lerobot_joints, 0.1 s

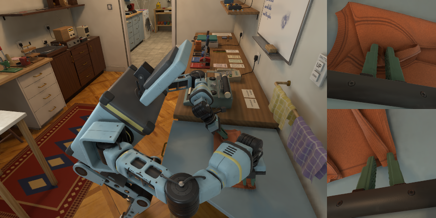R joints 132 33 -87 84 83 -87 -39, 651 -188 766, 18 0 -98, 98 0 18, 20. L joints 133 31 -96 120 49 -85 93, 577 91 771, 67 0 -74, 0 -100 0, 14. Torso joints 199. Base. Camera 424 -732 1459, -18 82 -55, 98 19 -4
{"right_j1.pos": 131.7, "right_j2.pos": 33.1, "right_j3.pos": -87.5, "right_j4.pos": 84.3, "right_j5.pos": 83.5, "right_j6.pos": -87.3, "right_j7.pos": -38.6, "right_grip.pos": 18, "left_j1.pos": 133.4, "left_j2.pos": 30.9, "left_j3.pos": -96.1, "left_j4.pos": 120.4, "left_j5.pos": 48.6, "left_j6.pos": -85.5, "left_j7.pos": 92.8, "left_grip.pos": 13, "t1.pos": 199.1, "forward.pos": 0.0, "left.pos": 0.0, "turn_left.pos": 0.0}

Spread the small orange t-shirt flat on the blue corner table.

{"right_j1.pos": 131.7, "right_j2.pos": 32.1, "right_j3.pos": -87.2, "right_j4.pos": 82.0, "right_j5.pos": 85.4, "right_j6.pos": -89.0, "right_j7.pos": -39.9, "right_grip.pos": 18, "left_j1.pos": 133.4, "left_j2.pos": 30.9, "left_j3.pos": -96.0, "left_j4.pos": 120.3, "left_j5.pos": 49.2, "left_j6.pos": -85.5, "left_j7.pos": 92.6, "left_grip.pos": 13, "t1.pos": 199.1, "forward.pos": 0.0, "left.pos": 0.0, "turn_left.pos": 0.0}
